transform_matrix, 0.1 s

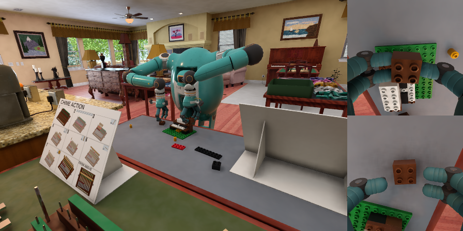R 345 -59 33, 0 0 -100, -98 -21 0, 41, tips 0 -30 130, 12 29 130, -12 28 130. L 406 186 88, -1 0 -100, 96 -28 -1, 26, tips 0 23 129, 12 -21 130, -12 -21 130. Base. Camera 1183 609 436, -78 -53 -33, -55 83 -4
right matrix: 0.214 -0.977 0.003 0.345 -0.977 -0.214 0.000 -0.059 0.001 -0.003 -1.000 0.033; gripper: 0.041; thumb: 0.000 -0.030 0.130; index: 0.012 0.029 0.130; middle: -0.012 0.028 0.130
left matrix: 0.284 0.959 -0.009 0.406 0.959 -0.284 -0.005 0.186 -0.007 -0.007 -1.000 0.088; gripper: 0.026; thumb: 0.000 0.023 0.129; index: 0.012 -0.021 0.130; middle: -0.012 -0.021 0.130
base: 0.000 0.000 0.000

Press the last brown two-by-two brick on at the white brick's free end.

right middle: -0.012 0.029 0.130
left matrix: 0.212 0.977 -0.013 0.377 0.977 -0.212 -0.005 0.164 -0.008 -0.012 -1.000 0.092; gripper: 0.011; thumb: 0.000 0.013 0.125; index: 0.012 -0.013 0.127; middle: -0.012 -0.012 0.127
